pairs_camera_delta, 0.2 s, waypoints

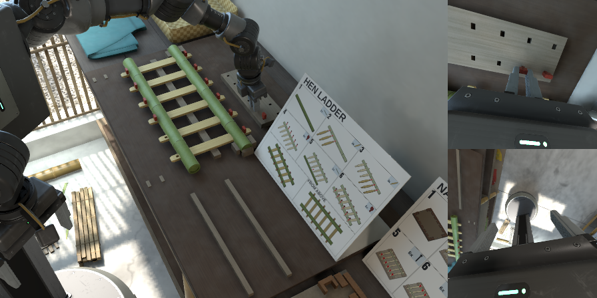R -298 164 755, -1 67 74, -48 65 -59, 110. L 102 -144 1539, 15 60 78, 46 66 -60, 15. Base. Camera 1092, 0 -67 -74

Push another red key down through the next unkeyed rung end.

R: position x=+0 y=+0 z=+0 | L: position x=-1 y=-16 z=-19 rotation rx=+0.0 ry=+0.0 rz=-0.1 grip=-15
